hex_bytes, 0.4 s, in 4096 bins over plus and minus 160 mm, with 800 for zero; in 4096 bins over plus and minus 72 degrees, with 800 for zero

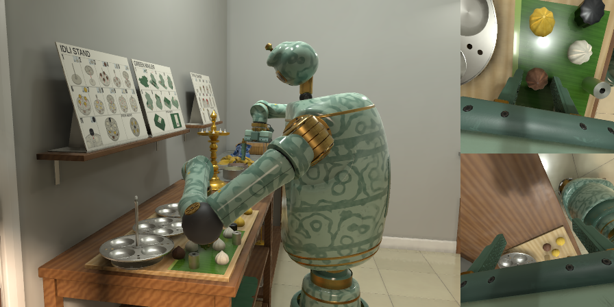R 113 254 1678, -9 98 -15, 89 1 -46, 110. L -75 407 1177, 8 97 24, 95 0 -31, 47. Base. Camera 448, 0 14 99, 100 -1 0

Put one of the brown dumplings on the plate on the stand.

8008008008008008000007E17FE850801806800B18800800800
